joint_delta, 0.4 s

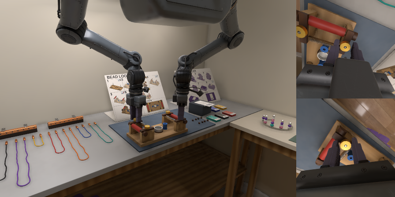R joints 26 60 -85 120 -51 -50 83, 182 -246 102, 0 0 -100, -73 68 0, 31. L joints 62 0 -116 87 -63 -26 -83, 283 -36 102, 0 0 -100, 98 18 0, 31. Torso joints 775. Base. Camera -459 417 457, 78 -56 -28, -57 -82 2

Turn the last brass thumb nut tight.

R567499419503522511020500 L422537606488435425940500 B500500500
